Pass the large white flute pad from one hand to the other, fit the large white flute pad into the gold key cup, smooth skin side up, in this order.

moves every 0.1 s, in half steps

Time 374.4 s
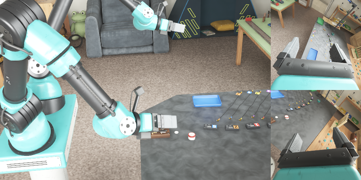C528 R514650474584534542554447435094 L548628650595529509516479404094

hold
R501500501
R506502503501500501500
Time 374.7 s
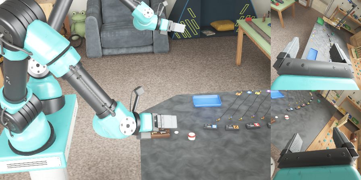C528 R514650475584534542554447435094 L548628650595529509516479404094

R514506508502502504500
R523512516503504506500
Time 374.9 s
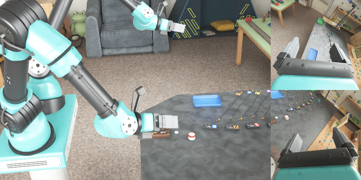C528 R515651475584535542555448434094 L548628650595529509516479404094

R532516522504504510500
R540522527507504513500
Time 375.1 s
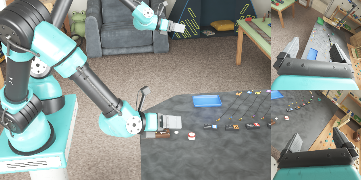C528 R519653478583537541555451432094 L548628650595529509516479404094

R547524537507506515500
R552528547506508517500
